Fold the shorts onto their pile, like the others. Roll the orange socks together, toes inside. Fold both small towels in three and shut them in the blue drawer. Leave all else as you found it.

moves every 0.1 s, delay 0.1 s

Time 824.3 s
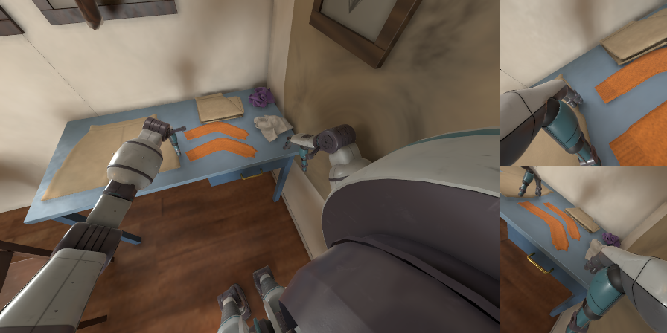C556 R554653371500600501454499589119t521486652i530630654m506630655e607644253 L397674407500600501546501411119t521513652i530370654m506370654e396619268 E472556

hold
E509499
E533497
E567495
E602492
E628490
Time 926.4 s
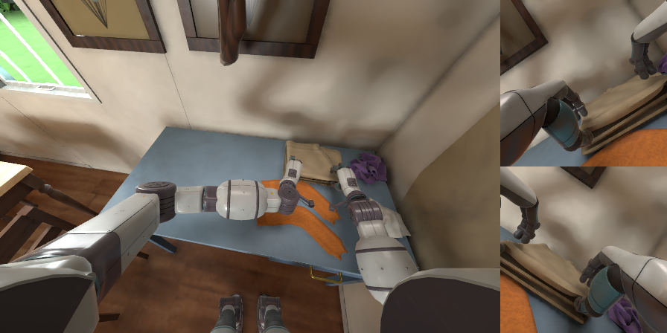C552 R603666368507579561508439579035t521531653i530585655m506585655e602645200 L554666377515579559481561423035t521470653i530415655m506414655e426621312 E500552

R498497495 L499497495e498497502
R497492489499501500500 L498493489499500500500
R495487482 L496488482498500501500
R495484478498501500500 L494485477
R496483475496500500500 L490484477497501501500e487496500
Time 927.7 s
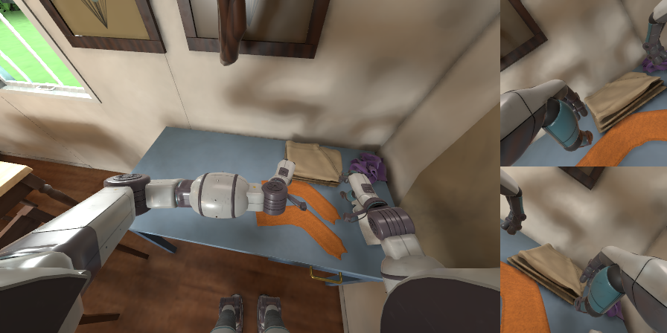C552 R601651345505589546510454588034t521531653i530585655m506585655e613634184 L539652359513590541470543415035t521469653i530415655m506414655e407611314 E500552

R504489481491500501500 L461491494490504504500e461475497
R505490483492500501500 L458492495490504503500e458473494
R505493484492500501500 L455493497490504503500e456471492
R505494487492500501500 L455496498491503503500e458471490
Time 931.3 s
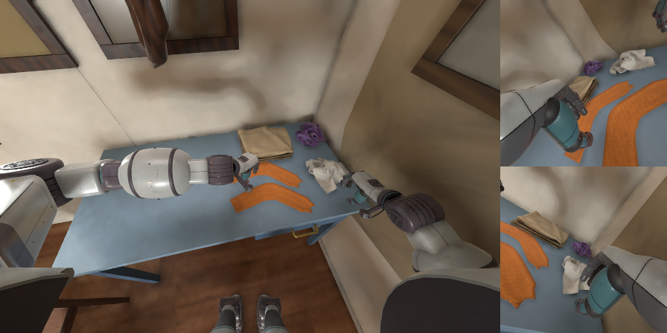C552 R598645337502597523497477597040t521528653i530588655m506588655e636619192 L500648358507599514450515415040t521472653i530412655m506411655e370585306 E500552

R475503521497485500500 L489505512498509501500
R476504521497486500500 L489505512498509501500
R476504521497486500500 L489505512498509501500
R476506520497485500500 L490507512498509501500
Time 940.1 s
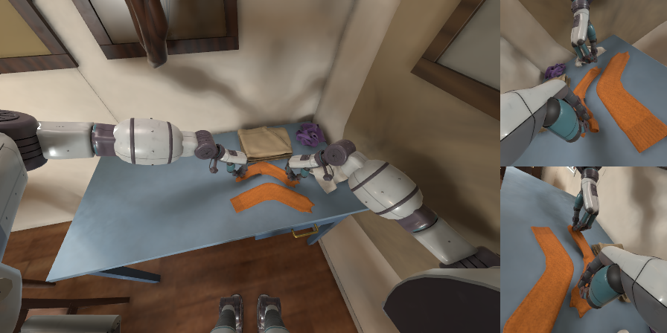C552 R554662364501600500415501552000t520554650i530569654m506568653e640616260 L487662369499600500409499458000t522446650i530429654m507434652e370559316 E500552

Rt501500502i500496501m500497501 L500500499
Rt501502500i500497499m500499500
Rt502514495i499490495m500495497
R500500500t503523491i499484493m500492496
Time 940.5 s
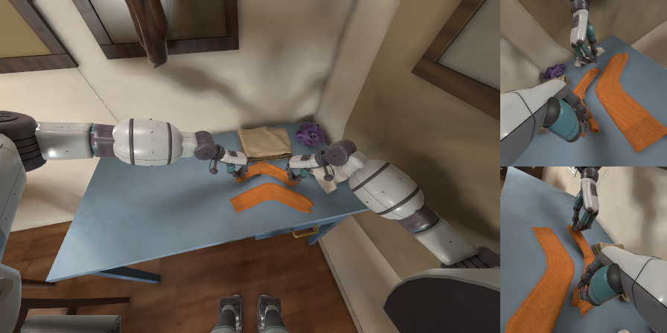C552 R554662363501600499415501552000t521550653i530567655m506566655e640616260 L487662368499600500409499458000t522446650i530429654m507434652e370559315 E500552

R498499502t502516494i500489496m500496498
R494499505501501501500t501500499i501501499m500506501
R490500510501503501500t500485501i501513502m500513502
R486500513501504502500t500482501i500513501m500510501
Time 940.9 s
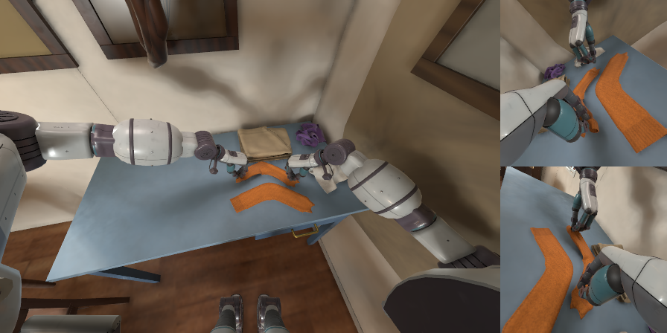C552 R552662365500600500415500553000t521553652i530567654m506566653e639616261 L487662368499600500409499458000t522446650i530429654m507434652e369559316 E500552

R483499516502504502500i500511501m500510501
R480499517502504502500
R479500518502505503500
R479500518503506503500m500502500
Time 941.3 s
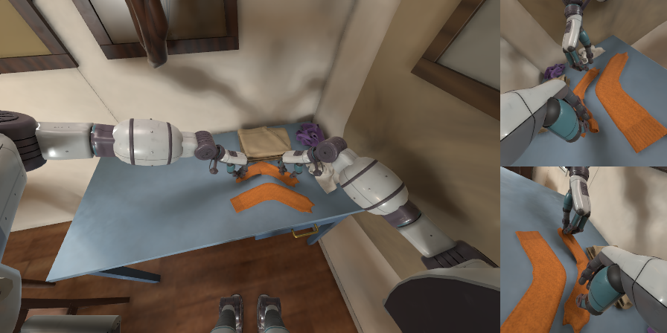C552 R545661372497600502418497558022t521536653i530580655m506578654e634620265 L487662368499600500409499458000t522446650i530429654m507434652e370559316 E500552

R480500517503506503500t500501500i499499499
R480499516503505502500
R479499515503505503500
R479500515503505503500
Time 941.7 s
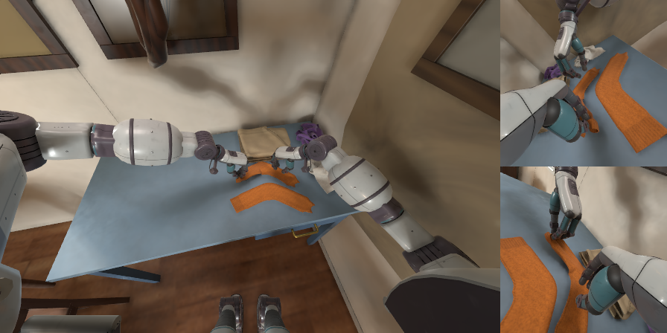C552 R537661379494600505423492563022t521537653i529579654m506579654e627625269 L487662368499600500409499458000t522446650i530429654m507434652e370559316 E500552

R479501514502505503500
R479500514502505502500
R479502513503505502500
R478504513503504502500
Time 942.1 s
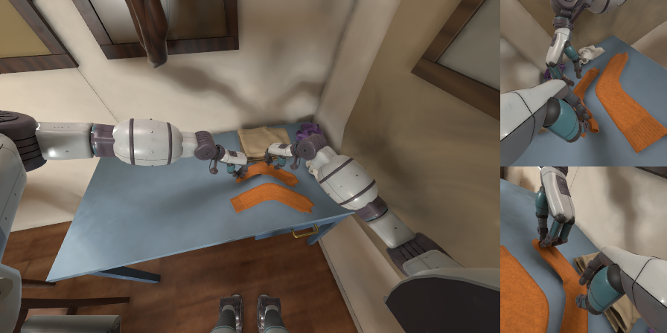C552 R528661385490599508428487568022t521537653i529579654m506579654e619629272 L487662368499600500409499458000t522446650i530429654m507434652e370559316 E500552

R477508512503503502500
R477510511503503502500
R478514510503503502500
R479516510503503502500
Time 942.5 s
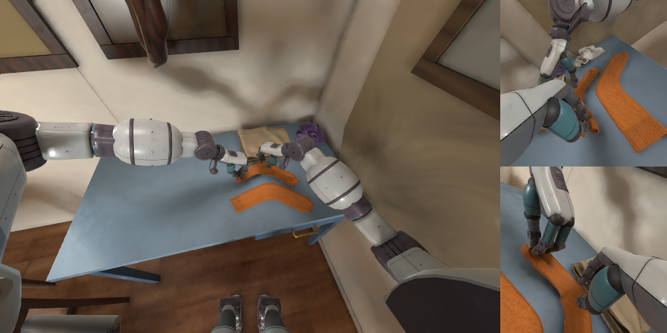C552 R519664390488598512432483571022t521537653i529579654m506579654e611633275 L487662368499600500409499458000t522446650i530429654m507434652e370559316 E500552

R483517509
R487517507502502501500
R493515506
R495514503
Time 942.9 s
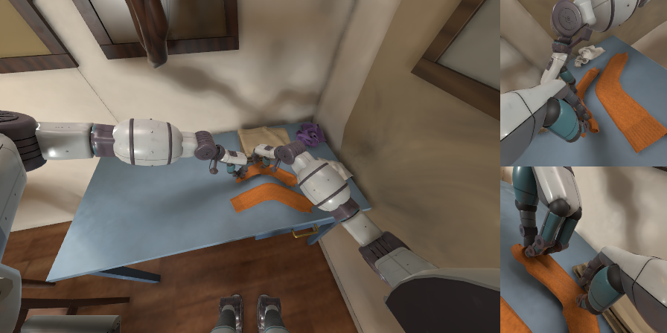C552 R513671394486598515434480573022t521537653i529579654m506579654e603637275 L487662368499600500409499458000t522446650i530429654m507434652e370559316 E500552

R499508502
hold
R500500500
hold
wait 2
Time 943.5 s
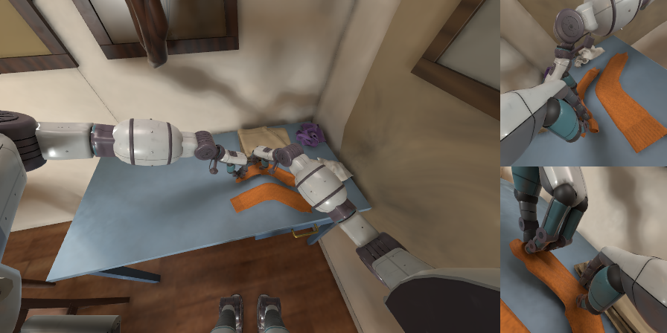C552 R512674394486598516435479573022t521537653i529579654m506579654e602638275 L487662368499600500409499458000t522446650i530429654m507434652e370559316 E500552

hold
hold
R500500499
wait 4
R499503501
R499505501
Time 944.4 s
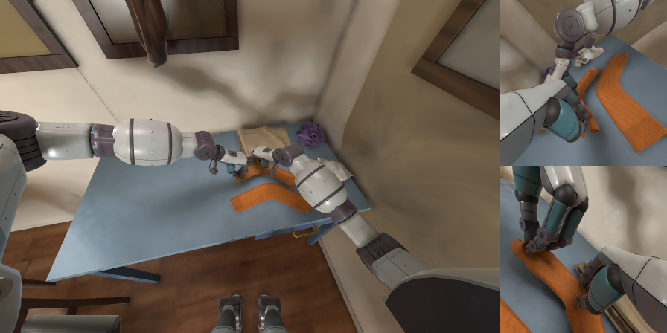C552 R512674394486598516435479573022t521537653i529579654m506579654e602638275 L487662368499600500409499458000t522446650i530429654m507434652e370559316 E500552

R499507501
R499506500
R500505500
R500503500499500500500
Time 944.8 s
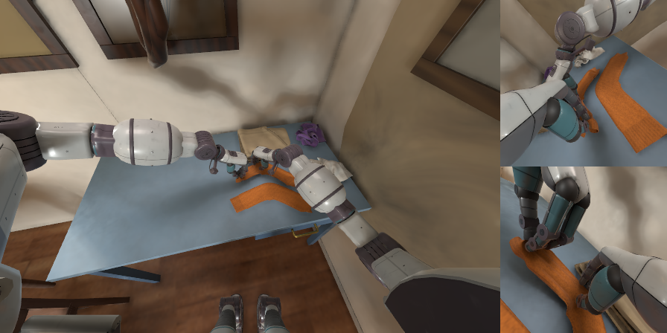C552 R512675395486598516435479573021t521537653i529579654m506579654e601638275 L487662369499600500409499458000t522446650i530429654m507434652e370559316 E500552

Rm500501501
hold
R500502501
hold
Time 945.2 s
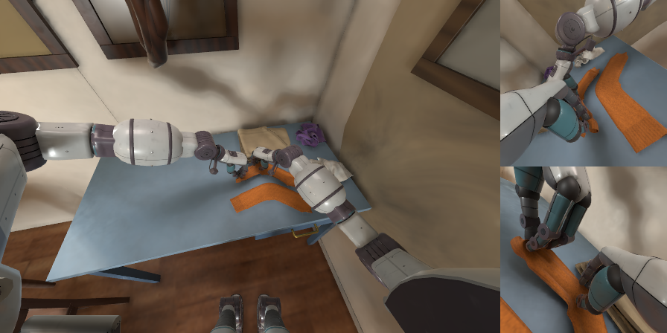C552 R512676394486598516435479573021t521537653i529579654m506579654e601639275 L487662368499600500409499458000t522446650i530429654m507434652e370559316 E500552

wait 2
Rm500502500
hold
Rt501499500
Rm500502501
hold
R501502500t500500501
R502503498t500500501
R503504497
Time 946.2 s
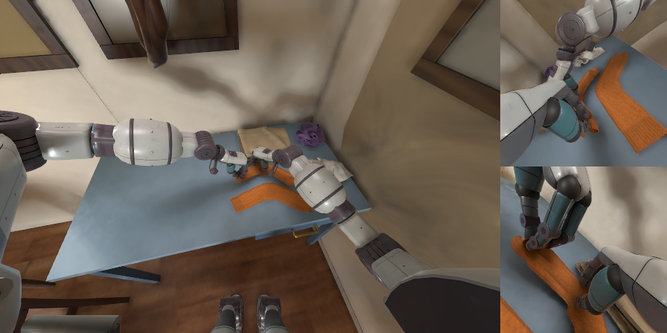C552 R512676394486598516435479573022t522537653i529579654m506580655e601639275 L487662368499600500409499458000t522446650i530429654m507434652e370559316 E500552

R503505497
Rt500497500
R501505499t500495501m500499500
hold
Rt500493501m500499499
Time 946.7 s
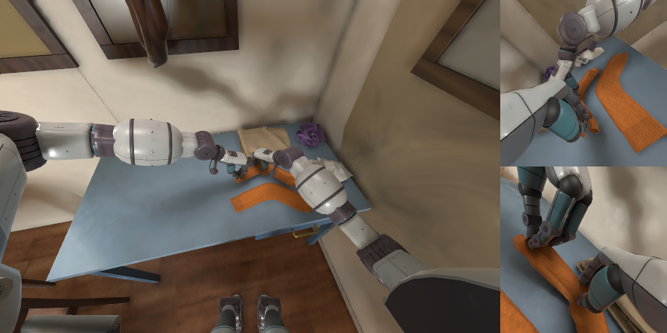C552 R512676394486598516435479573018t522541653i529579654m506580655e602639274 L487662368499600500409499458000t522446650i530429654m507434652e370559316 E500552

Rt500492501
Rt500491501i500501500
R501503499t500488502i500503500m500502500
R502504498i500502500
R503504498t500485502i500504500m500505500
Rt500487502i500501500m500502500
R502505498t500483501i500504500m500504500
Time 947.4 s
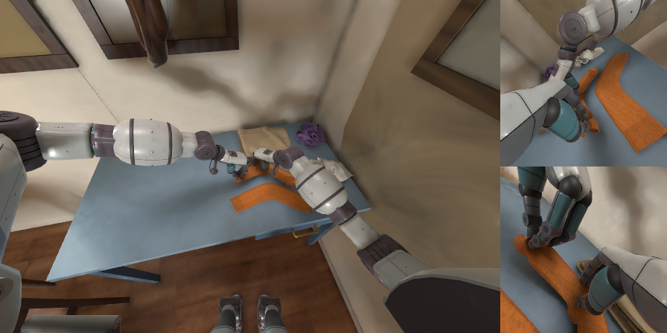C552 R513676393486598516435479573024t522537653i529582654m506582654e602638274 L487662368499600500409499458000t522446650i530429654m507434652e370559316 E500552

R502505497t500486501i500501500m500501500
R503505497t500482501i500504500m500504500
R503506497i500502500m500502500
R503505497t500481501i500505500m500505500
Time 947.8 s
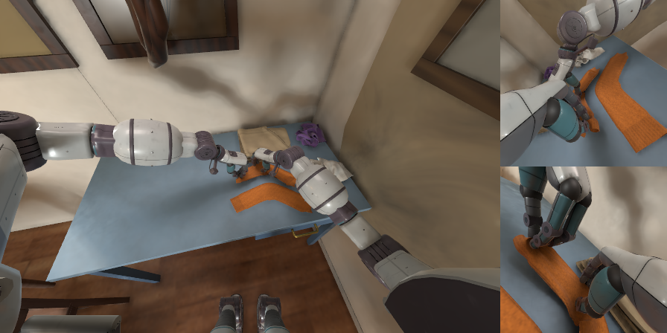C552 R513676393486598515435479573034t521531652i529584654m506585654e603638273 L487662368499600500409499458000t522446650i530429654m507434652e370559316 E500552

Rt500484501i500502500m500502500
R503506497t501481501i500505500m500505500
R503506497i500503500m500502500
R503506497t501482500i500506500m500505500
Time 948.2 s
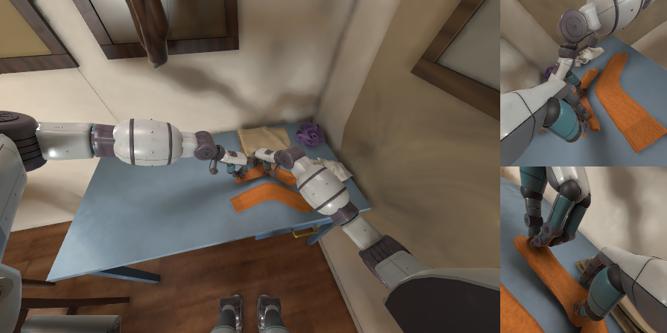C552 R514676392486598515435480573046t521523653i530589654m506589654e603638273 L487662368499600500409499458000t522446650i530429654m507434652e370559316 E500552

R502506497t500485500i500502500m500503500
R502506497t500484500i500505500m500505500
R503506497t500488500i500503500
R503506497t500486499i500506500m500506500
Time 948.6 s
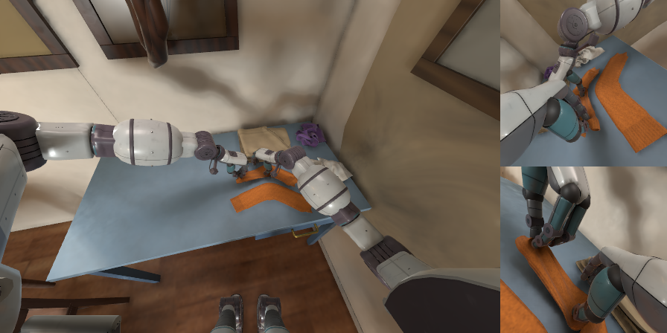C552 R514675391487598515435480573059t522515653i530594654m506594654e604638273 L487662368499600500409499458000t522446650i530429654m507434652e370559316 E500552

R503506497t500487499i500506500m500506500
Rt499488499
Rt499491500
Rt498494500
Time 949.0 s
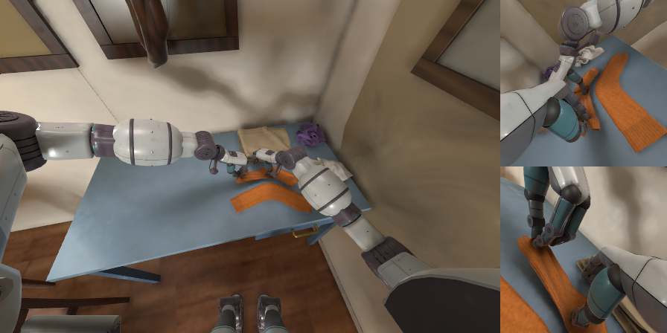C552 R515675391487598515435480573072t522508653i530601654m506601654e605638272 L487662368499600500409499458000t522446650i530429654m507434652e370559316 E500552

Rt498496500
Rt498497500
Rt498498500
R502504498t499501500i500497500m500497500
R504498497t499506500i500495500m500494500
R506492496t499510500i500495500m500495500
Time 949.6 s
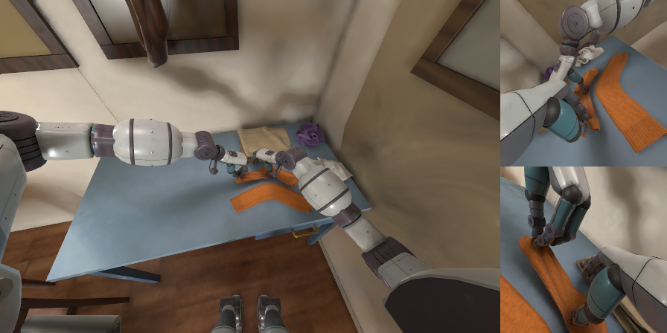C552 R515675390487598515435480573069t522510653i530600654m506600654e605638272 L487662368499600500409499458000t522446650i530429654m507434652e370559316 E500552

R510485494t499512500i500495500m500495500
R514485491500498500500t500511500i500495500m500495500
R520488489498495498500t500504500i500495500
R526493489496494497500t500503500
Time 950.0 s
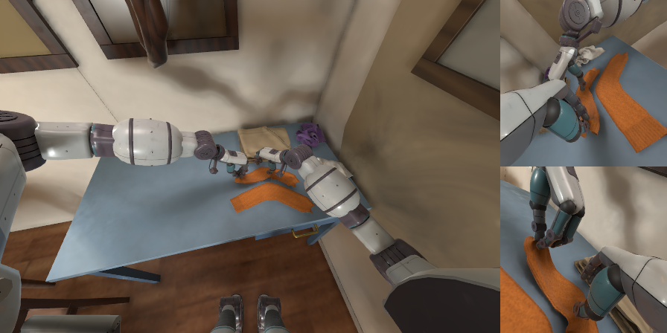C552 R520670387487598515433480572050t521523653i530593654m506593654e609636270 L487662368499600500409499458000t522446650i530429654m507434652e370559316 E500552

R531495489496493497500t500503500i500497500m500499500
R534498488496493497500t500499500i500500501
R536498486496493496500t500501500i501500500
R535499485496493496500i500501500
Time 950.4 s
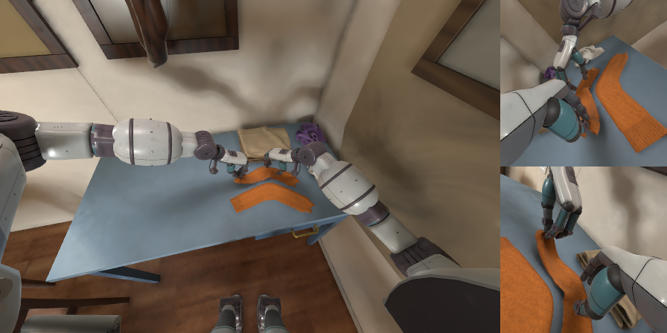C552 R530668383490599510427486567046t521525653i530591655m506591654e621629269 L487662368499600500409499458000t522446650i530429654m507434652e369559316 E500552

R532501485496493496500
R528505486496494496500
R524509486496495496500
R519512488496495497500
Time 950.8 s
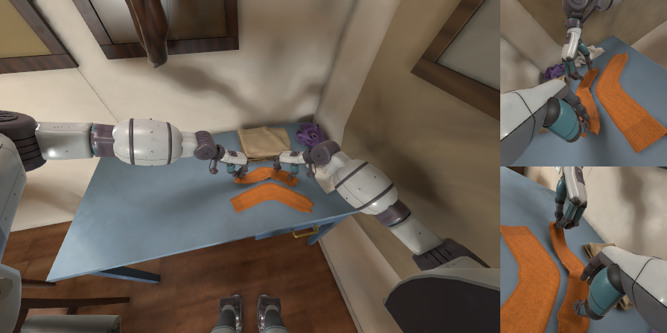C552 R544668377495600505420493560046t521525653i530591655m506591654e630622267 L487662368499600500409499458000t522446650i530429654m507434652e369559316 E500552

R514512490497496497500
R509509494498497498500 L500500500
R505505497
hold
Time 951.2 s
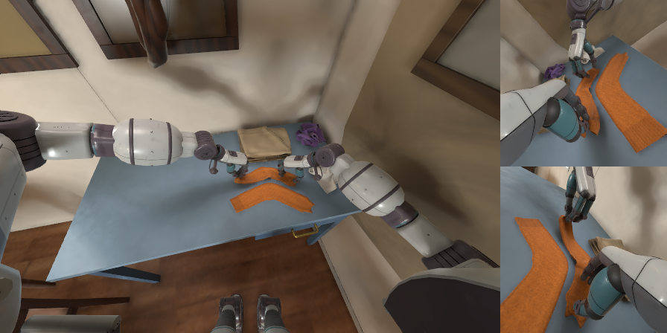C552 R550672373499600501417498556046t521525653i530591655m506591654e634620265 L487662368499600500409499458000t522446650i530429654m507434652e369559316 E500552

hold
hold
hold
hold
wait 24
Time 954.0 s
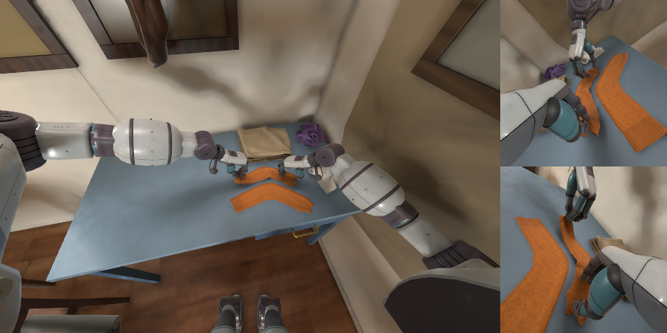C552 R550672373499600501417499556046t521525653i530591655m506591654e634620265 L487662368499600500409499458000t522447650i530430654m507434652e370559316 E500552

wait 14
R499502500
R498506501
R496509502
R496510503
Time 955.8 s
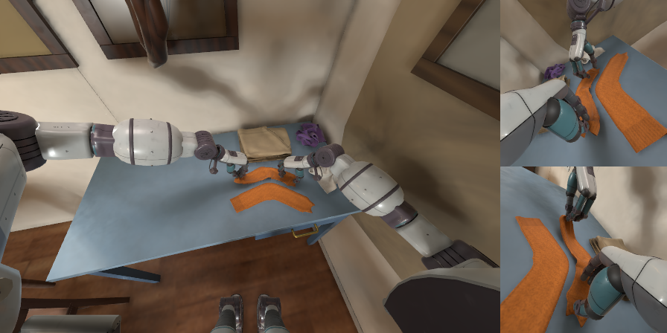C552 R550673373499600501417499556046t521525653i530591655m506591654e634620265 L487662368499600500409499458000t522447650i530430654m507434652e370559316 E500552

R496509503
R498507501
R499504500
R500503500
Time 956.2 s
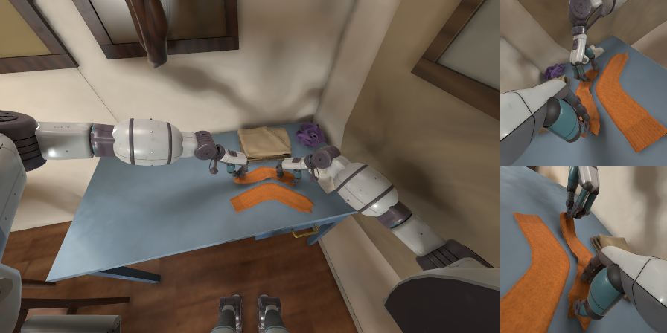C552 R549677374499600501417499556046t521525653i530591655m506591654e632622266 L487662368499600500409499458000t522447650i530430654m507434652e370559316 E500552

R500503500
R500503500
hold
hold
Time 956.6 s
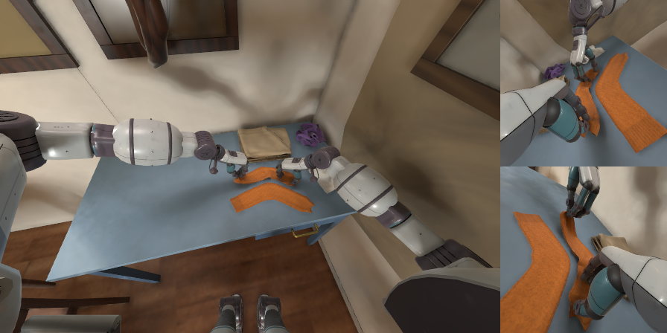C552 R549677374499600501417499556046t521525653i530591655m506591654e632622266 L487662369499600500409499458000t522447650i530430654m507434652e370559316 E500552

hold
hold
Ri501500500
hold
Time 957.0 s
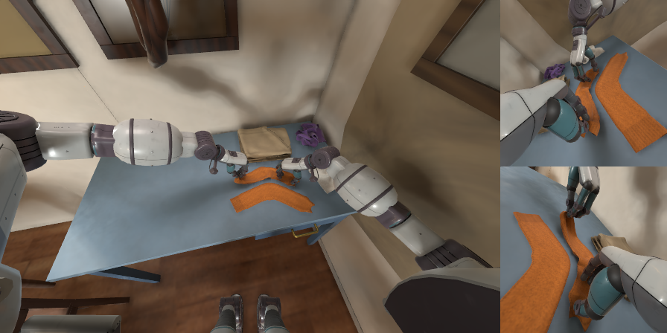C552 R549677374499600501417499556046t521525653i530591655m506591654e632622266 L487662368499600500409499458000t521447650i530430654m507434652e370559316 E500552

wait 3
Rt501509499i499494499m500497500
Rt501518497i499489498m500494499
Rt502524495i499485497m500492498
Rt502524494i500485497m500491498
Rt501514496m500493499
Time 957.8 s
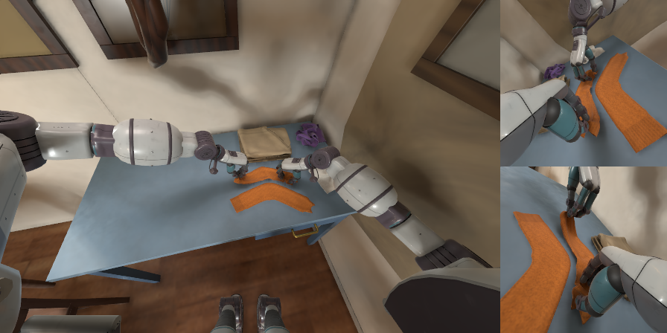C552 R549678374499600501417499556024t522540651i529581653m506586653e632622266 L487662368499600500409499458000t521447650i530430654m507434652e370559316 E500552

R499501501t500502500i500497500
R499502500t499494503i500501501m500498501
Rt499492503i500503501m500500501
R500503500t499493503i500503502
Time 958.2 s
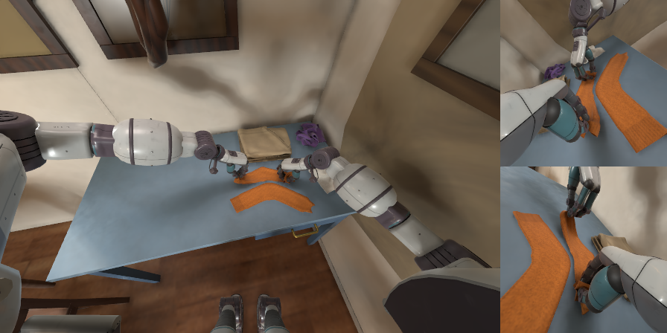C552 R548678374499600501417499556006t523550648i530573652m506579652e631622266 L487662368499600500409499458000t521447650i530430654m507434652e370559316 E500552

Rt499494502i500503502m500500501
Rt499494502i500503502m500501501
Rt499494502i500504501m500501501
Rt499491502i500506501m500503501
Rt499489502i500508501m500504501 Lm500505498
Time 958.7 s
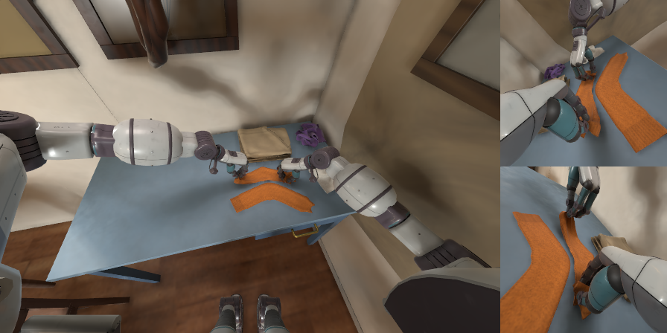C552 R548678374499600501417498556013t522544651i530575653m506579653e631622266 L487662369499600500409499458000t521447650i530430654m507434652e370559316 E500552

R501503500i500507501m500505501
Rt500489502i500506501
Rt500493502i500505501m500502501
Rt500497501i500503501
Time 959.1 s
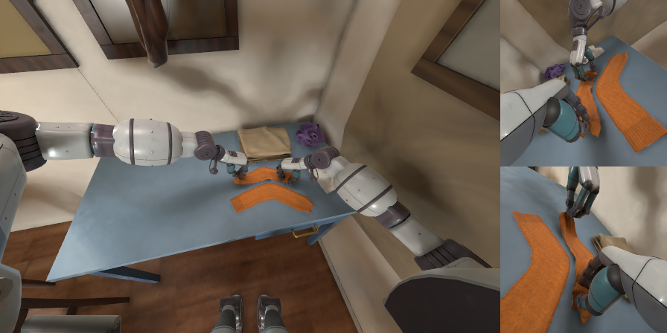C552 R548677374499600501417499556025t521537652i530582654m506583654e631622266 L487662368499600500409499458000t521447650i530430654m506434652e370559316 E500552

R500503500t500504500i500498500m500499500 Lt503480492
Rt501510498i500493499m500497499
Rt501514497i500490498m500495499
Rt502521493i500486496m500492497 Li499518493
Rt502517494i500488496m500493498
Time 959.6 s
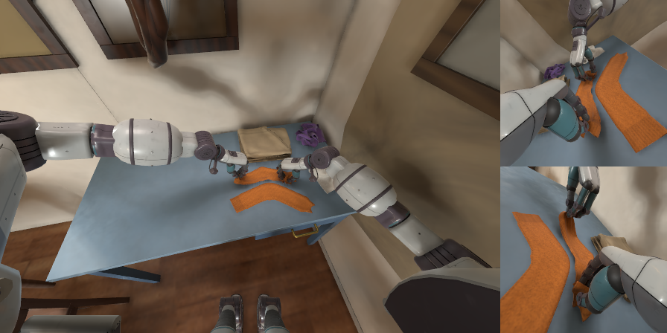C552 R548677374499600501417499556015t522544651i529578654m506581654e631622266 L487662368499600500409499458000t521447651i530430654m506434652e370559316 E500552

R500502500t502515495i500490497m500493498
R499502500
R499503500t501513495i500490497m500496499
Rt501512496m500497500 Lm500506498
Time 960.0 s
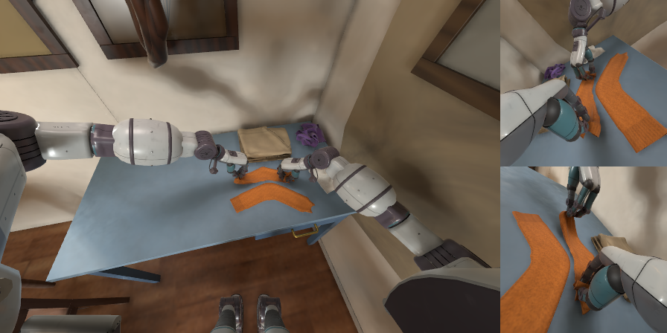C552 R548678374499600501417498556001t523552649i530573652m506574652e631622266 L487662368499600500409499458000t521447651i531431654m506434652e370559316 E500552

Rt501508497i500492498m500499500
R500504500t500505499i500494499m500500501 Lt504479491
Rt501510497i499491498m500498500 Li498518493
Ri499491497
R499504500t501516494i499487496m500495499
Rt502518493i500486495m500495498 Lt504478491
R499503501
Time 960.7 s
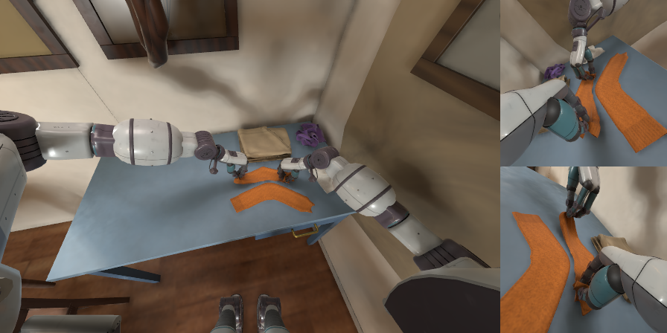C552 R548678375499600501417498556000t523552650i529572653m506571652e631622267 L487662369499600500409499458000t520448651i530431655m506435653e370559316 E500552

Rt502519493i500485495m501496499
Rt502519492 Lm501506497
Li499519492
Rt501520492i499484494m500496498
hold
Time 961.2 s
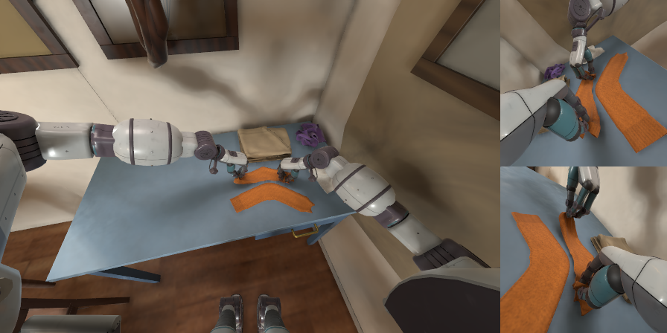C552 R547678375499600501417498556000t523552651i530572654m506569652e631622267 L487662368499600500409499458000t520447651i529431655m506434653e370559316 E500552

hold
Ri500483494m500496498
R500502500
R501500499 L500501500
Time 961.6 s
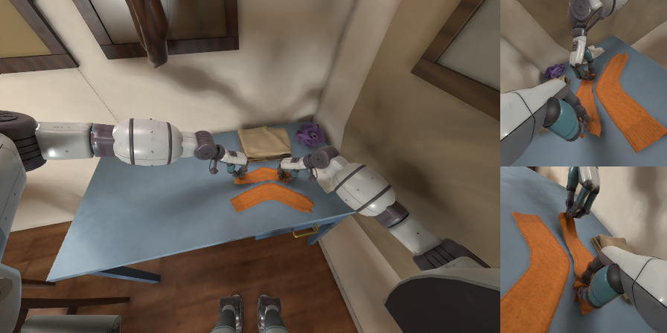C552 R547678375499600501417498556000t523553651i530573654m506569652e631622267 L487662369499600500409499458000t520448651i529431655m506434653e370559316 E500552

R502496496m500495498 L500501499
R504491494t502520491 L500500497
R505487492 L501500495
R505485490t502521491 L501501493
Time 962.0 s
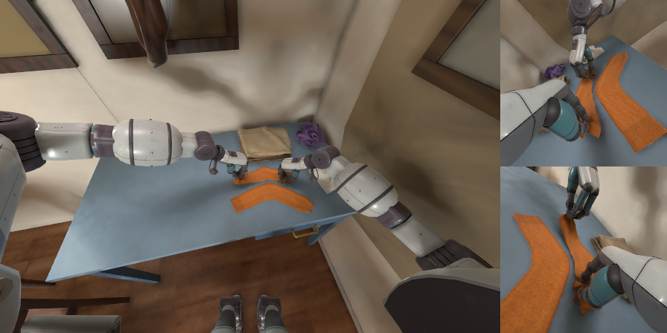C552 R548676373499600501417499556000t523553651i531572654m506567652e632621265 L487662368499600500409499458000t520448651i528431655m506434653e369559315 E500552

R505486488 L501503492
R506487488499499500500 L501503492
R505488486 L501502492500499500500
R505488485499498499500i498482493 L502502491
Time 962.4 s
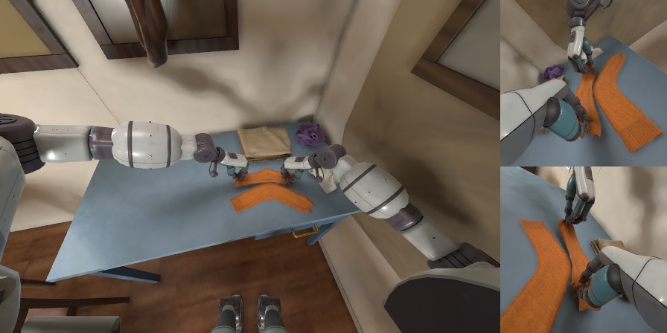C552 R550670369499600501417499555000t523553651i531572654m506567652e636619263 L487662365499600500409499458000t520448651i528430655m506434653e369560315 E500552

R505489483499498499500 L502502489500499499500
R505490483499498499500 L502502488
R506493482499498500500 L501502488500499500500
R505496482499498500500 L502503488501499500500
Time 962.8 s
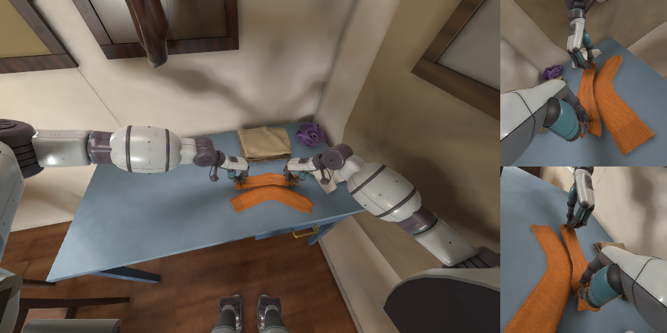C552 R552665363500600500415500553000t522553651i529573654m506567652e641615259 L488663361500600500410500457000t520448651i528430655m506434653e367562313 E500552

R506500482499498500500 L503505486
R505503482499498500500 L503506486
R505505482 L503507486
R504507483499498500500 L503507486
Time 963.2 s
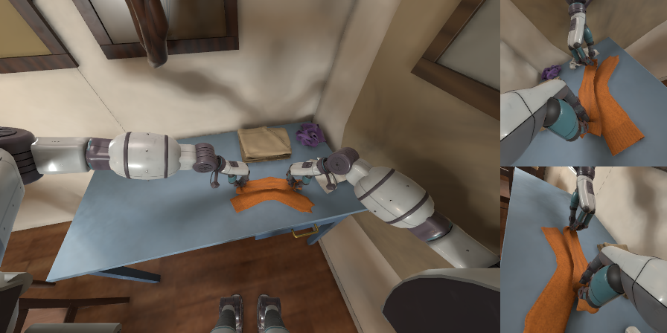C552 R554664356500600500414500551000t522553651i529573654m505567652e646611255 L489664357500600501410500456000t520448651i528430655m506434653e366566310 E500552

R504507486 L502508487
R503507489 L501507490e500504498
R501506493500499500500 L501505494
L501502497
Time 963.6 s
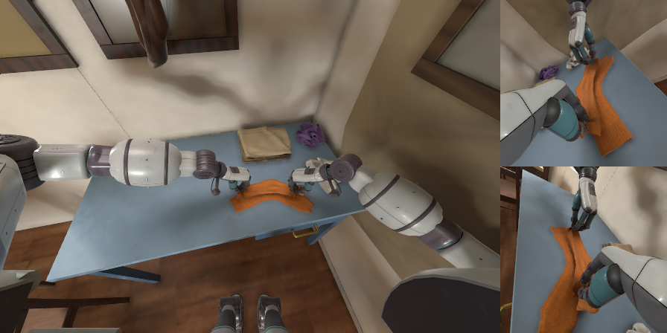C552 R556667350501600499413501549000t522553651i529573654m505567652e648610250 L490667351500600500410500456000t520448651i528430655m506434653e365569309 E500552

hold
R500500500
hold
hold
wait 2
